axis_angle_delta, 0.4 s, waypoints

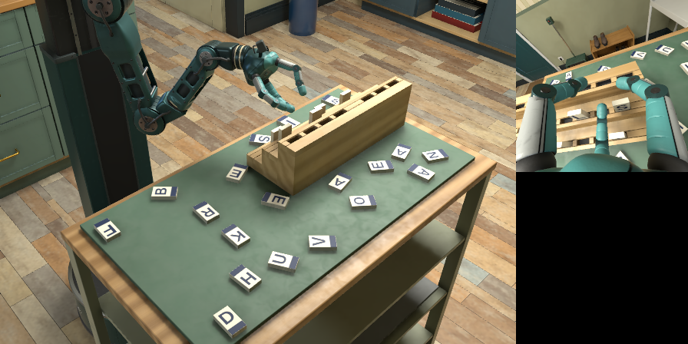R 483 241 1052, 90 8 -43, -26 -68 -68, 51, tips 0 -34 152, 29 17 153, -29 17 153. Base. Camera 1337 -547 1776, -60 49 -63, 63 78 0

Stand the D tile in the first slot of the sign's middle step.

position: 8.7 -11.6 1.2; rotation: 0.61 0.22 -0.76 14.5; gripper: 5.1; thumb: 0.0 0.0 0.0; index: 0.0 0.0 0.0; middle: 0.0 0.1 0.0
base: 0.0 0.0 0.0
